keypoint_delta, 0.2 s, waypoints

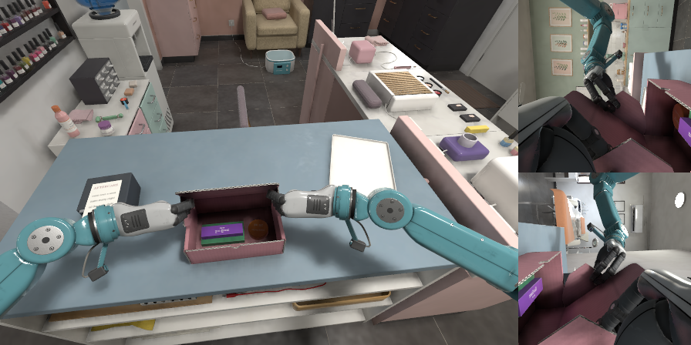R 32 428 305, -53 59 61, -85 -42 -32, 0, tips 11 27 123, 20 40 122, 4 43 123. L -153 427 285, 37 60 71, -90 41 12, 0, tips 12 -29 123, 20 -42 122, 5 -45 122. Base. Camera 1439, 0 74 67, 100 0 0

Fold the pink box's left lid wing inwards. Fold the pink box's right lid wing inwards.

R502534477495476516495478513t509531489i498487492m502493496 L504534478502477516502479513t508472489i499514492m500503498 B500500500
